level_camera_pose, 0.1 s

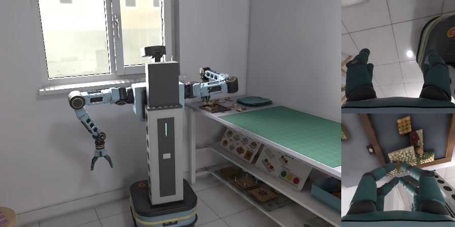R 252 550 2249, 0 100 0, 20 0 -98, 7, tips 19 -12 130, 19 11 131, -19 7 131, -19 -4 131. L -490 908 1875, 0 100 0, 97 0 26, 112, tips 19 66 131, 19 -66 131, -19 -66 131, -19 66 131. Base. Camera 1365, -1 28 96, 100 2 0
R563638812500600500520500402007t500500500i500500500m500500500r500500500 L377727719500600500597500526112t500500500i500500500m500500500r500500500 B500500500

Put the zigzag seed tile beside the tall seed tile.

R563640812500600500518500402000t500506498i500490496m500489495r500511495
